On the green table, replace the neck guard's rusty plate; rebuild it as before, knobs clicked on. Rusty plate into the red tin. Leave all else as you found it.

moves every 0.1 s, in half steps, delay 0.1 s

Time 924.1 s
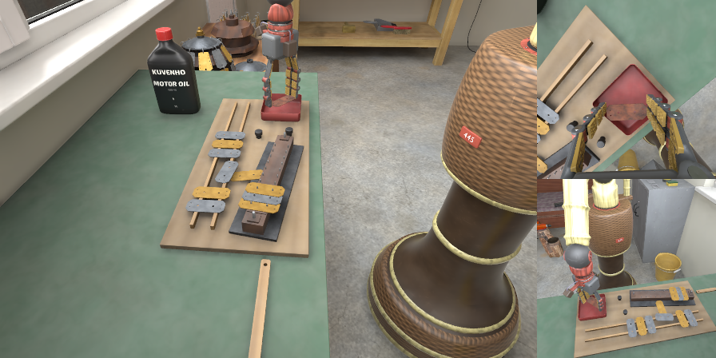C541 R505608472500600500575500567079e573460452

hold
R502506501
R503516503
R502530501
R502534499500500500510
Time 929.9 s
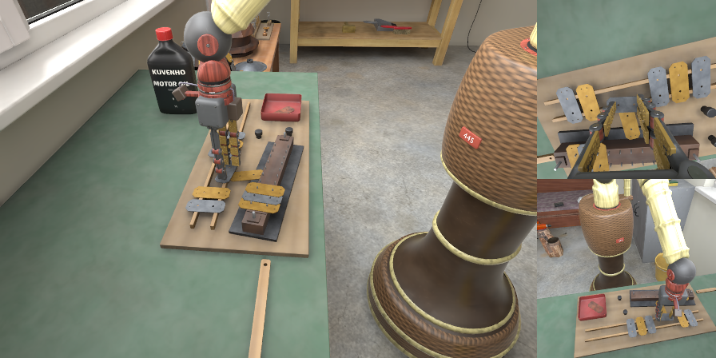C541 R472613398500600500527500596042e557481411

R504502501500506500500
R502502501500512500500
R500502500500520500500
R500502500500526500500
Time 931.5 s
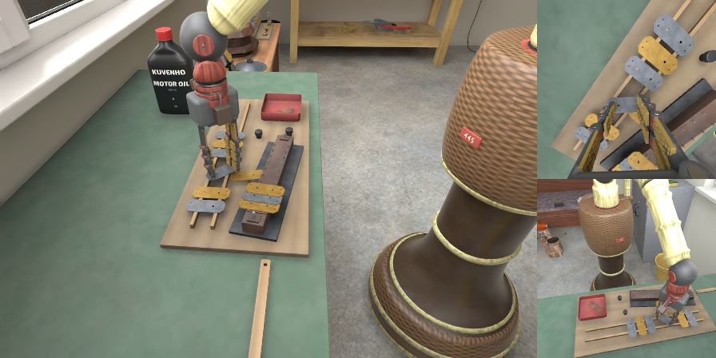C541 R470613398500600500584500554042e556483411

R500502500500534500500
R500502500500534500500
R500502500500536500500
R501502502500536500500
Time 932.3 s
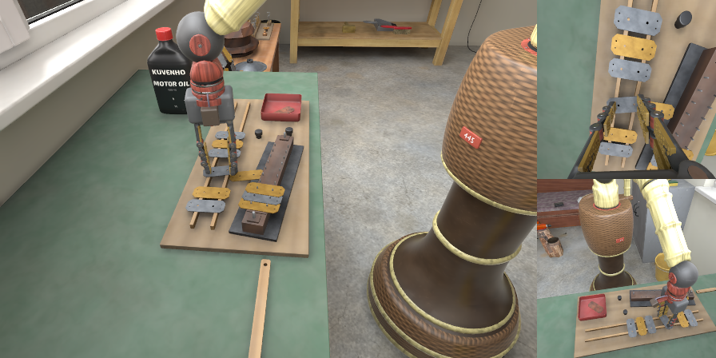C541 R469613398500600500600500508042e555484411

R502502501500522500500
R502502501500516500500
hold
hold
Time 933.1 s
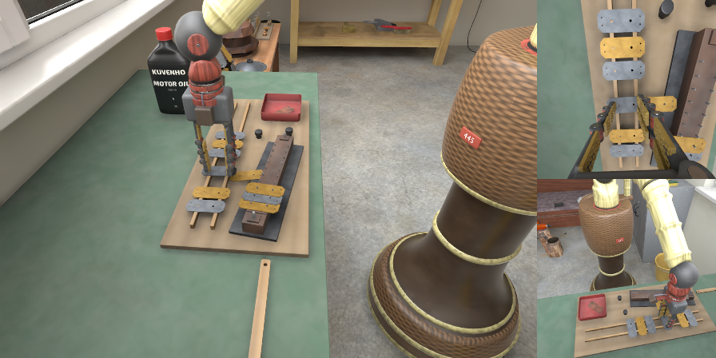C541 R468612399500600500600500491042e555484411

R502480514500496500540
R502492516500494500540
R503502512500496500540
R502510508500498500536
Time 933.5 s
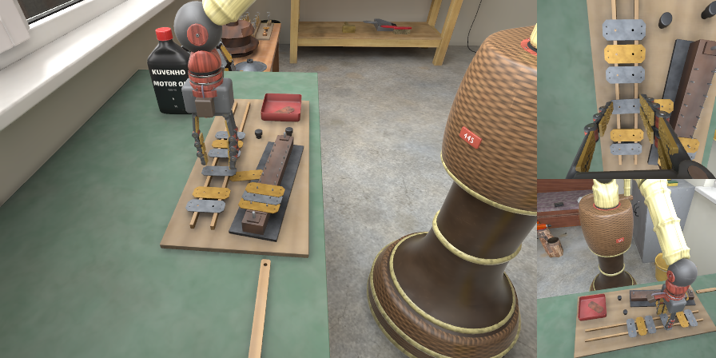C541 R468610401500600500600500494058e556482412

R503510503
R502506501
hold
hold
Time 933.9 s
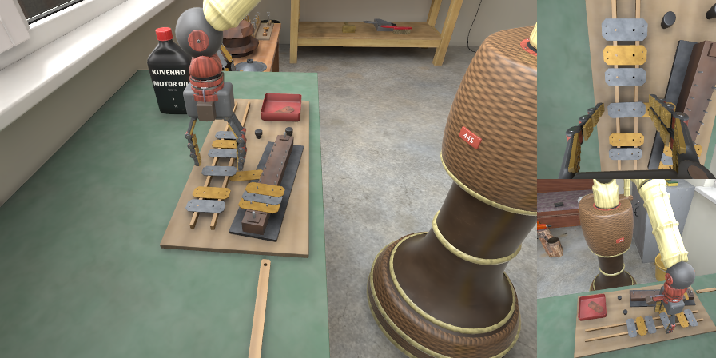C541 R468612402500600500600500494090e555483413

hold
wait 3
R502506499
R502514499
R502516499
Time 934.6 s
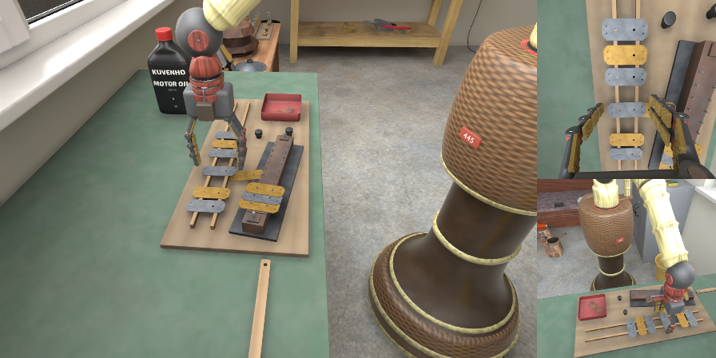C541 R468613402500600500600500494090e555484413

R502510499
hold
hold
R502496501
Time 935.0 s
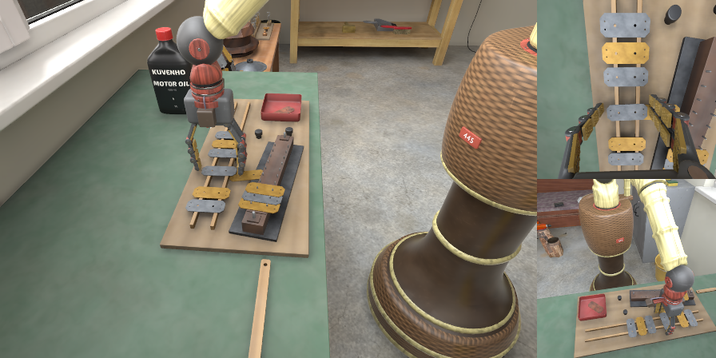C541 R468616402500600500600500494090e555486412

R502496501500500500485
hold
hold
hold
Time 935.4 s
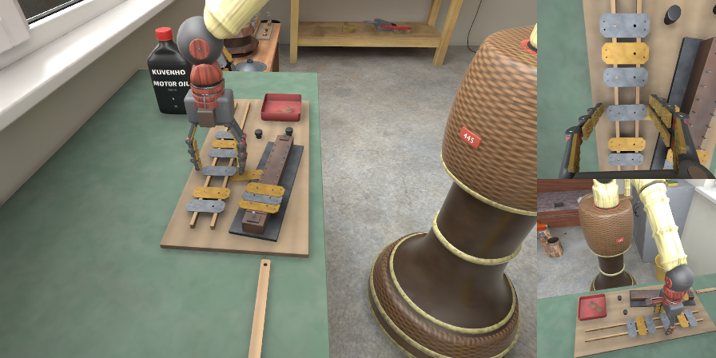C541 R468616402500600500600500494090e555486412

hold
hold
hold
hold
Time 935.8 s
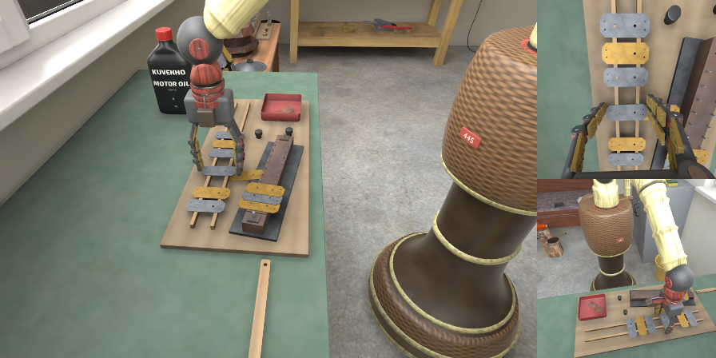C541 R468616402500600500600500494079e555486412

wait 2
R504480499
R509460495
R527438484498504501500
R550432472498508501500
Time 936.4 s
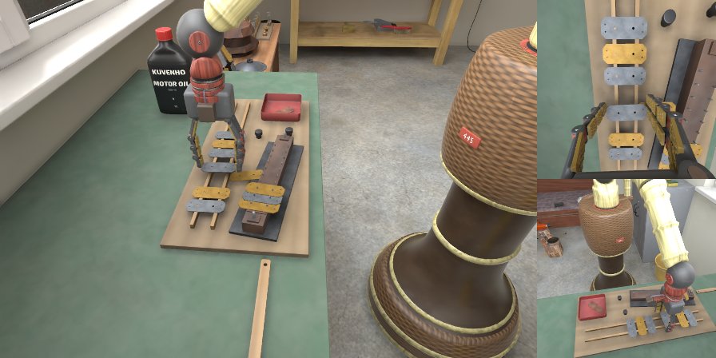C541 R469611401500600500600500494079e555483412

R573448457496512501500
R589472446496516499500
R593492445493516498500
R583496448493516498500
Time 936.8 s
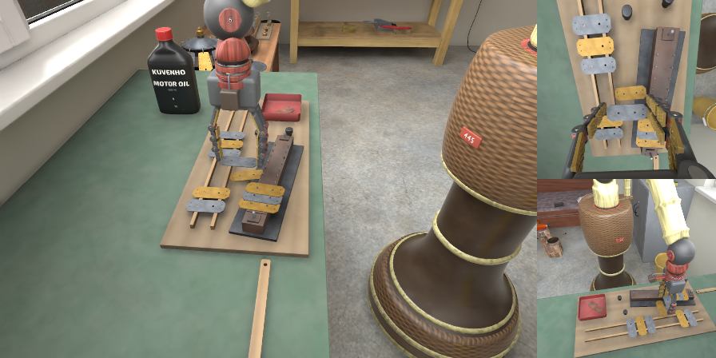C541 R484603392498600497599501484079e564467409

R568498461496512499500
R550498472498510499500
R529506486
R513514494498502499500
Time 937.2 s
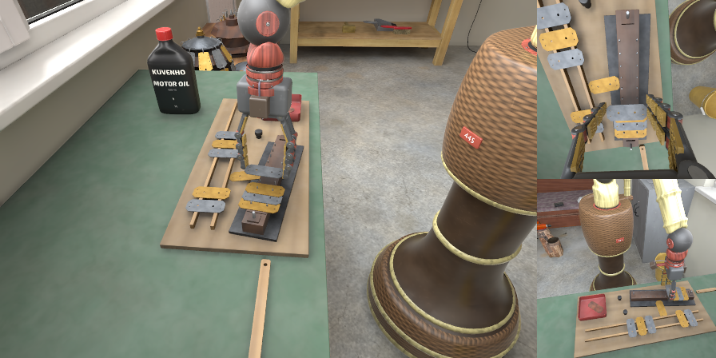C541 R496603385498600495597501476079e570460405

R506520500
R502516501
R502508501
hold
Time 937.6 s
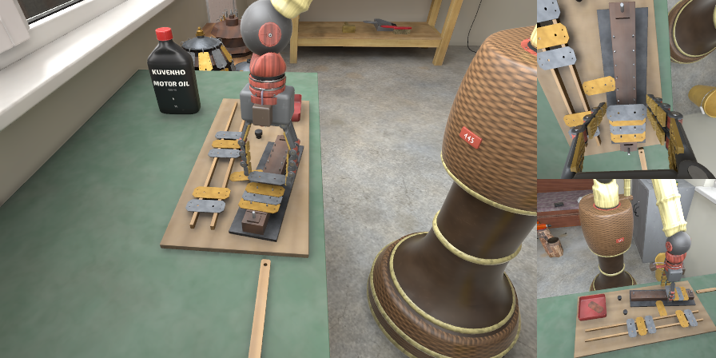C541 R497607384499600494597500476079e570462405

hold
R503498503
R503500503
R503504503
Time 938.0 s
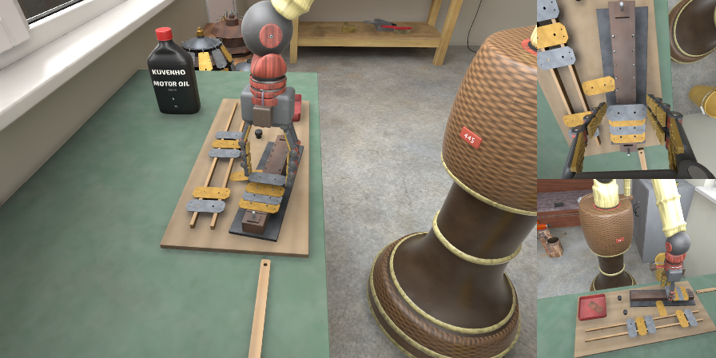C541 R497607384499600494597500476079e569462405

R502506501
R502508501
R501506502
R501502502
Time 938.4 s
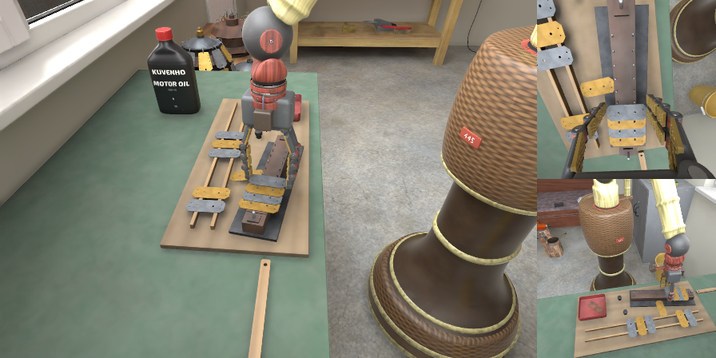C541 R497610384499600494597500476079e569463405

hold
hold
R502496501500500500510
hold
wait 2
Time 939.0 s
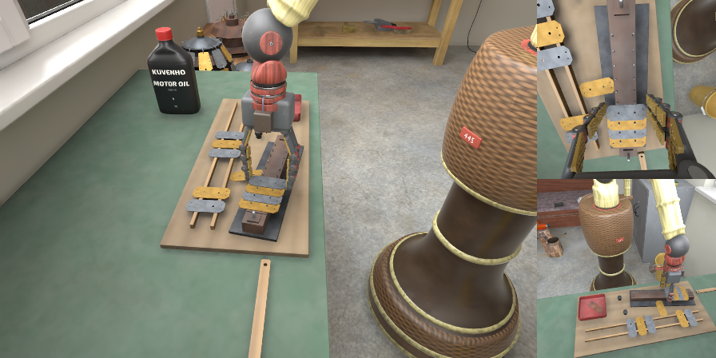C541 R497610384499600494597500476080e569464405

hold
hold
R502494501500500500460
R502480501500500500460
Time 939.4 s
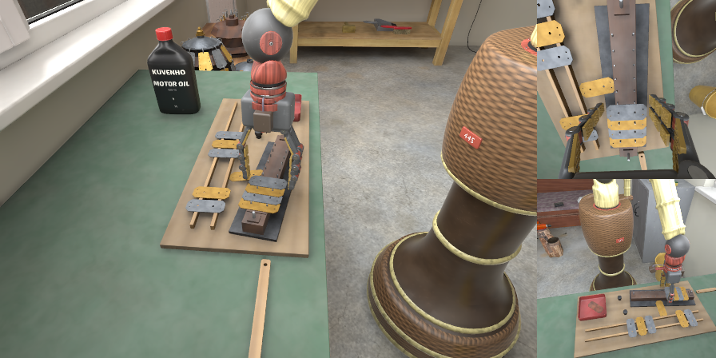C541 R497610384499600494597500476089e569464405

R501464502500500500460
R501456502500502500500
R501460504500506500500
R497476505500514500460
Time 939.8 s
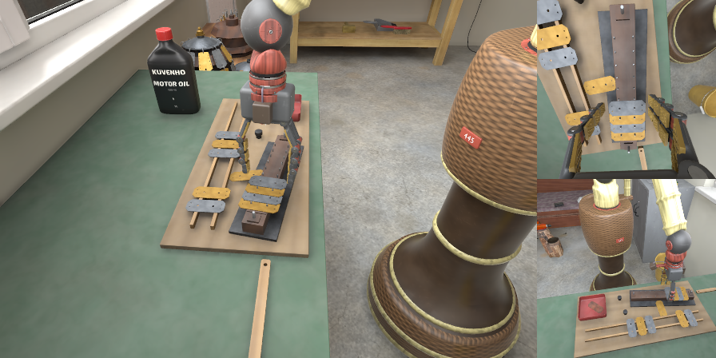C541 R497605384499600494597500476083e570460405

R490488509500522500465
R487498512499530498500
R485498513499536498500
R485496514501540498500
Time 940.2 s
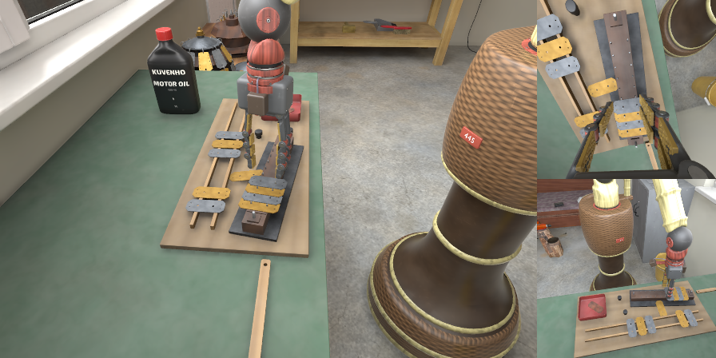C541 R495602385498600495593500462049e571459406

R485496514501540498500
R485496514501538498500
R485498513499538498500
R483496513500540500500
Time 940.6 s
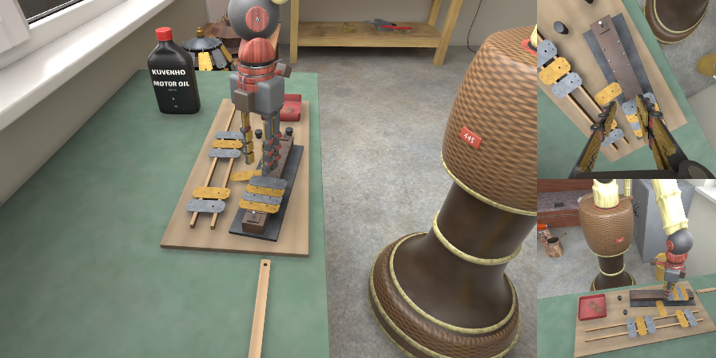C541 R492602388499600496579498438040e569461407

R483496513500540500500
R485496514502540499500
R487496514501538498500
R485496513501538498500
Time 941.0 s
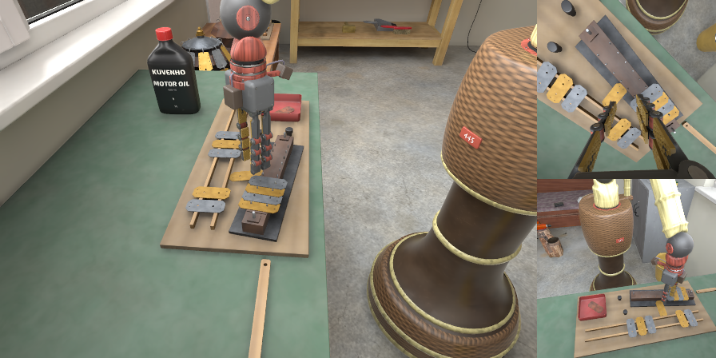C541 R488602390499600496559498419040e567463408

R485498513499538498500
R485498514499540498500
R485496514500540500500
R483494513502540499500
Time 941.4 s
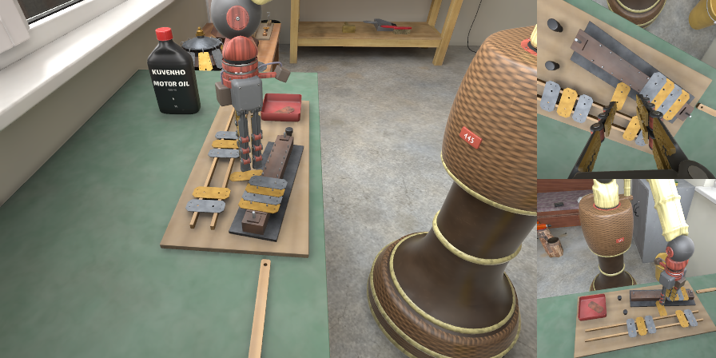C541 R484602393500600497531497405040e565465409

R487498512501538498500
R487504512501534498500
R488514510500530500500
R492532508500522500500
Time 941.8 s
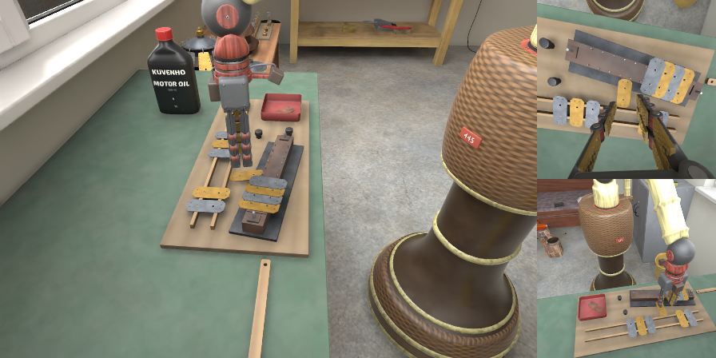C541 R481602395500600498508498400040e563467410

R495544505500516500500
R499540504500508500500
R501526502
R502510501
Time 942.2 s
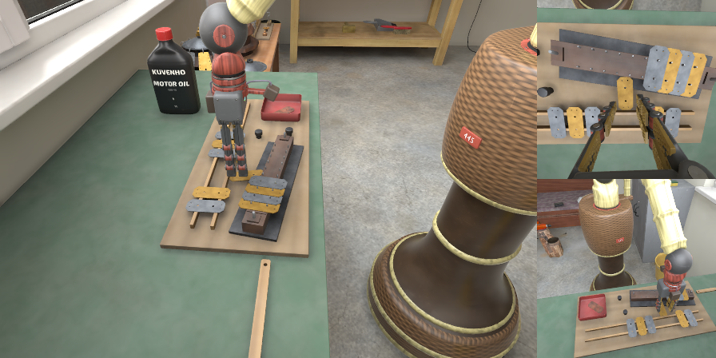C541 R480611396501600498496498400040e560474410

hold
hold
hold
hold
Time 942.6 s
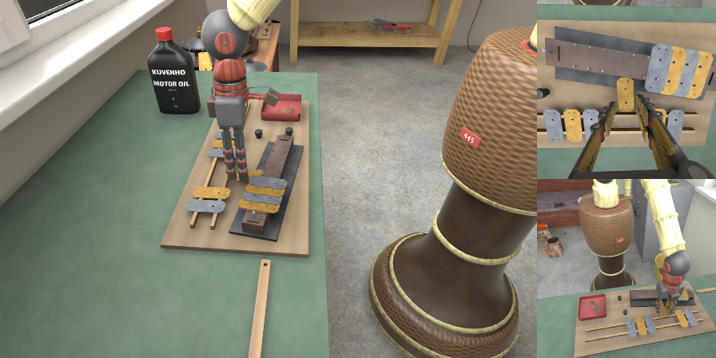C541 R480612396500600498496498400040e560475410

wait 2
R502506499
R500518500
R502522501
R501516502
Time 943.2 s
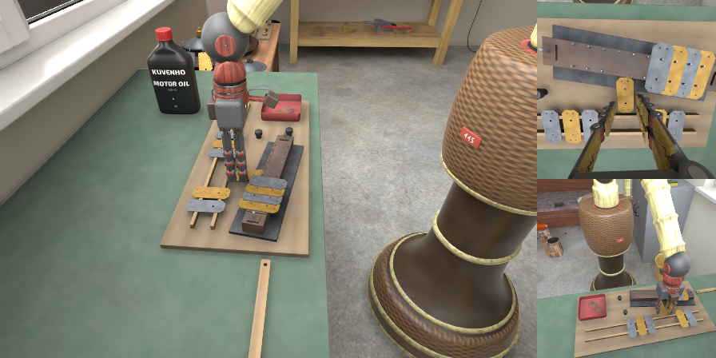C541 R480614396500600498496498400040e559476410

hold
hold
R504498501500500500489
hold
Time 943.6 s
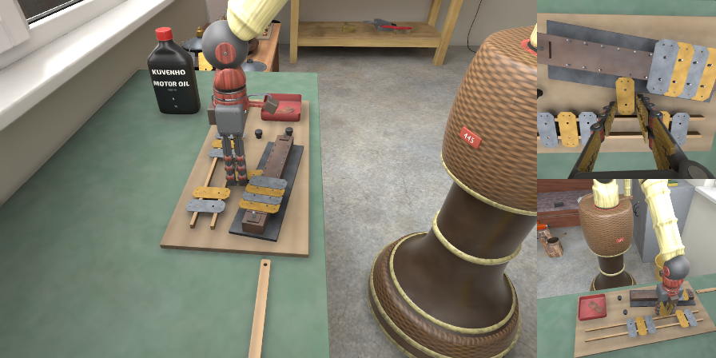C541 R480616396500600498496498400040e559478410

hold
hold
hold
hold
hold
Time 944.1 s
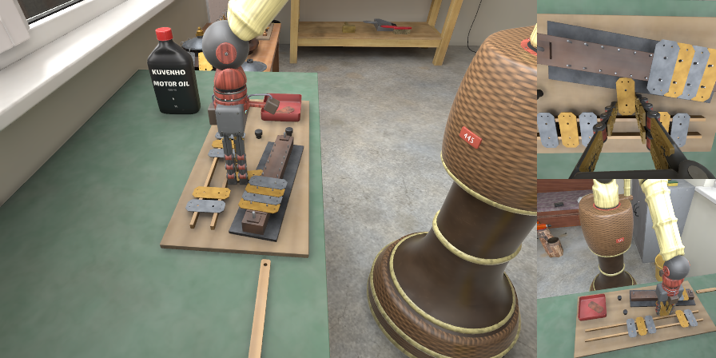C541 R480616396500600498496498400034e559478410

hold
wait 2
R500480500
R498464501501502502500
R485456504502502506500
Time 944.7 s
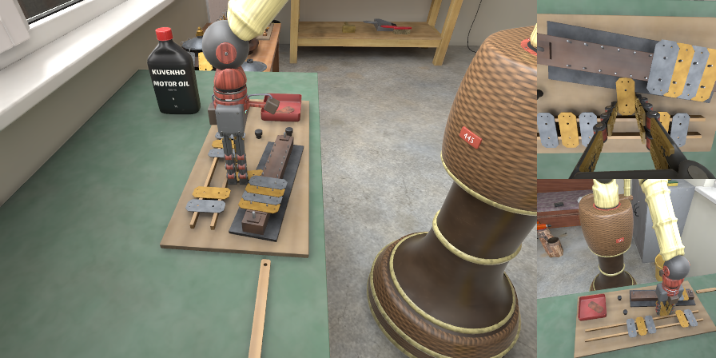C541 R480615396500600498496498400034e559476410

R469464507503504510500
R453478509504504513500
R445492511506506515500
R453508509506506515500
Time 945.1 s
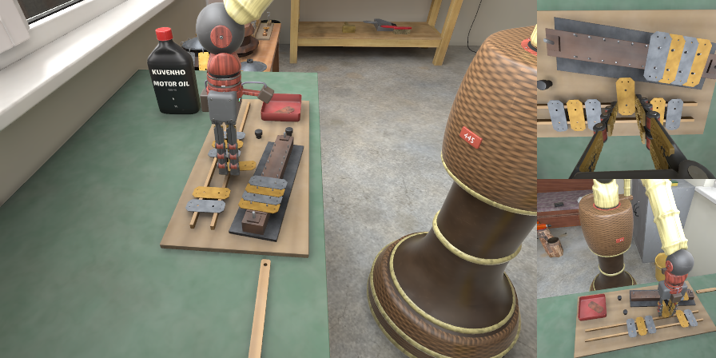C541 R474609397495600500494499400034e560475410

R465516508503504512500
R485518504502502508500
R495514504501500504510
R502508501
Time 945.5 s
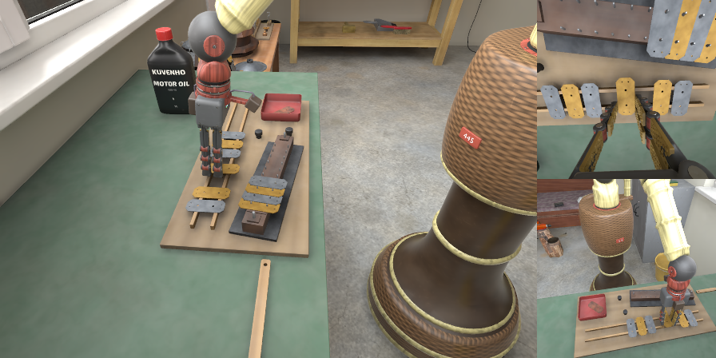C541 R466612398487599503490501400034e558479410

R502502501
hold
hold
hold
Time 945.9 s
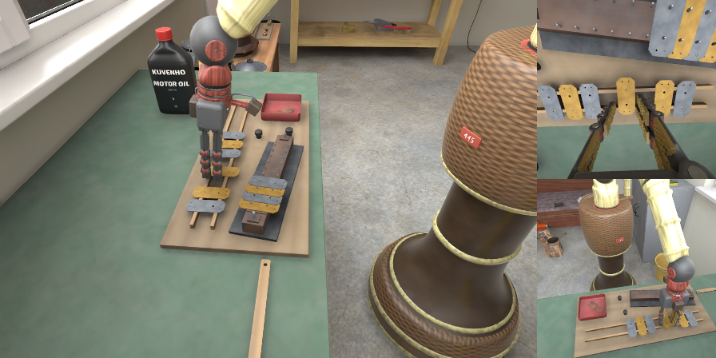C541 R466614398487599503491501400044e558480410

hold
hold
R502484501500498500540
R502470501500494500540
R502466501500486500540
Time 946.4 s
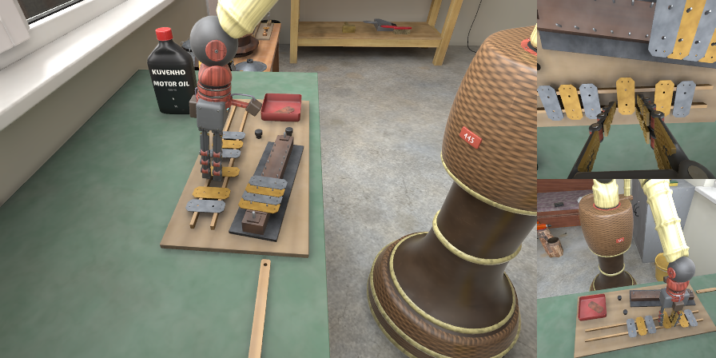C541 R466613398487599503491501400043e558480410

R507478502501476498540
R507490502501468498540
R503494503501462498540
R503496503503460497500
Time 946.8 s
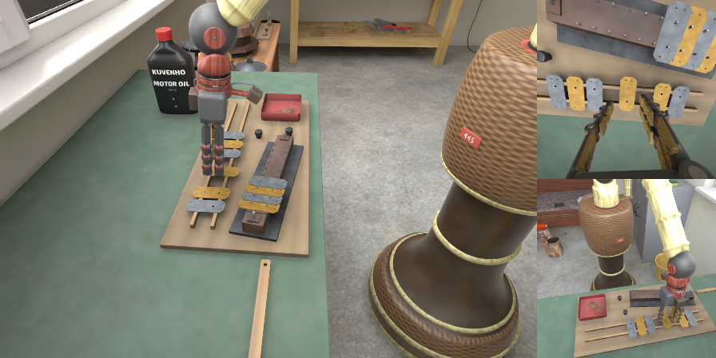C541 R466609398487599501506502400057e559477410

R505496503503460497500
R507496502501460498500
R507496504501460496500
R505496505501460496500
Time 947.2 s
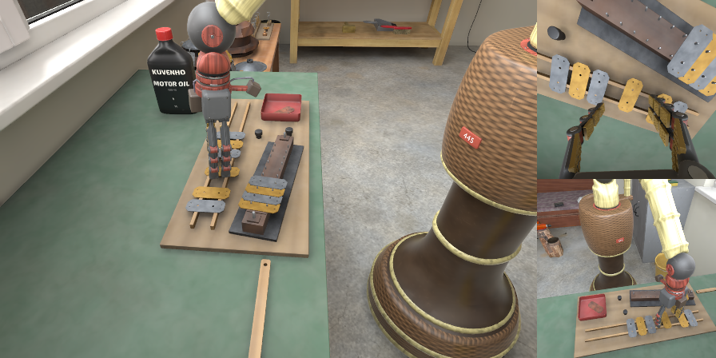C541 R467609399489599500534503406090e558477411

R505496503503460497500
R505498503503460497500
R507496502501460498500
R507496502501460498500
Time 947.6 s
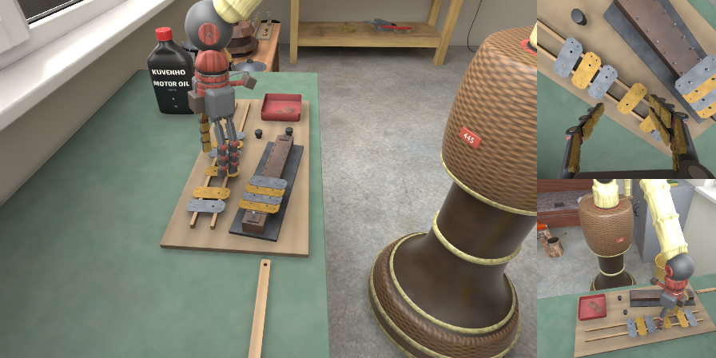C541 R468609400492600499559504419089e558477412

R507496502501460498500
R505496503503460497500
R505498505503460495500
R505496503501460496500
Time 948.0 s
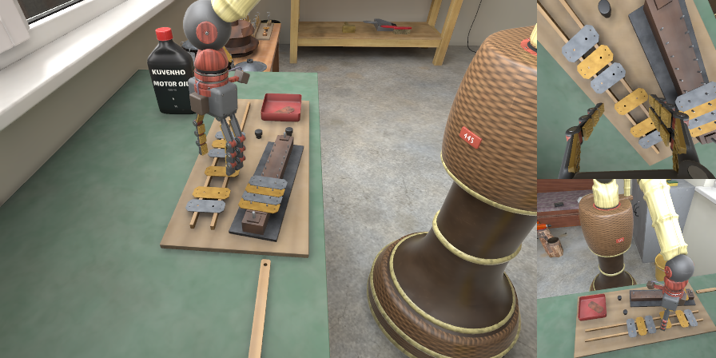C541 R468609400495600499580503439089e557478412

R505496503501460498500
R505496505501460498500
R507496504503460497500
R505496503501464498500
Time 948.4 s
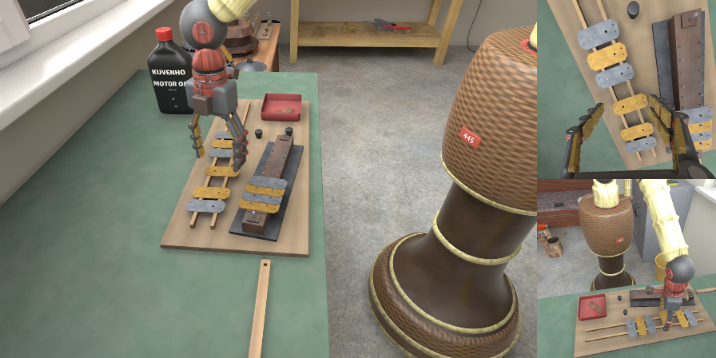C541 R469609400498600499594502465089e557479412

R504498501501468498500
R505502503501476498500
R505504503502484499500
R502510501500492500500
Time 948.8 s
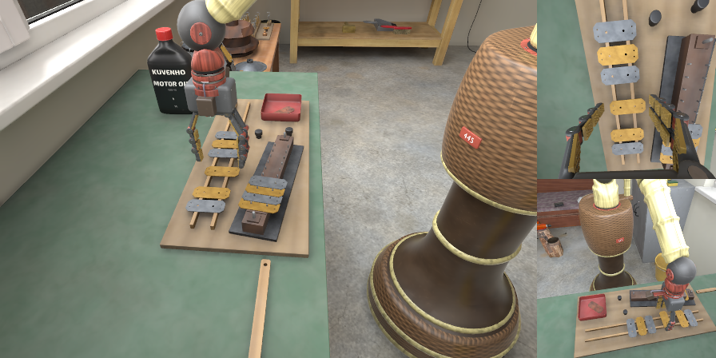C541 R470609401500600500599500487089e556480412

R502512499
R502510499
hold
hold
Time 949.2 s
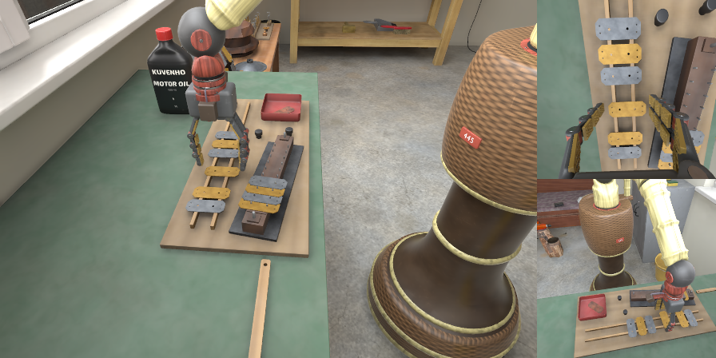C541 R469612401500600500600500491089e556482412

hold
hold
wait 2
R505506503
R505514503498498501500
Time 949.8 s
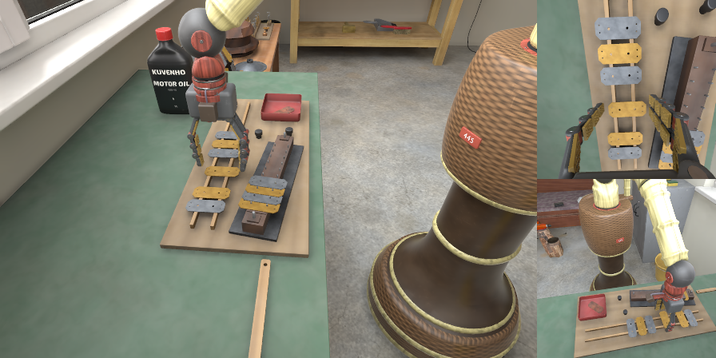C541 R470612401500600500600500490089e556482412

R505516503
R502510501
hold
hold
